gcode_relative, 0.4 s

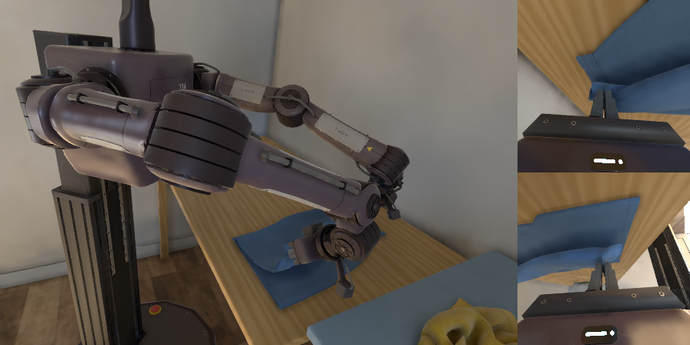R 461 -20 96, -49 52 -70, -73 -68 0, 5. L 644 298 72, -3 52 -86, -92 -36 -19, 2. Base. Camera 488 -595 528, -21 90 -39, 96 26 9

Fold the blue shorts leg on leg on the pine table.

T1 G91 G1 X0.0 Y0.0 Z0.0 A0.0 B0.0 C0.0 S7.1
T2 G91 G1 X-2.0 Y0.7 Z0.6 A0.0 B0.0 C0.0 S0.0
